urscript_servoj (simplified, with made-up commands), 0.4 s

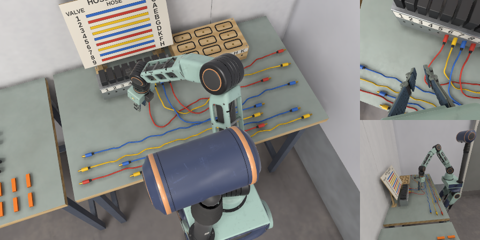R joints 14 30 44 110 -30 39 13, 498 195 121, 17 11 -98, 55 -83 0, 26. Torso joints 381. Base. Camera -208 216 1295, 44 -12 -89, -32 -95 -3
servoj([0.2362, 0.5238, 0.7616, 1.9224, -0.5237, 0.6823, 0.2209])
rq_move(208)
set_torso([0.381])
set_base([0.000, 0.000, 0.0000])

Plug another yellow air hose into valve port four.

servoj([0.3329, 0.4423, 0.9933, 2.1376, -0.4936, 0.6251, -0.0649])
set_base([0.000, 0.000, -0.0001])
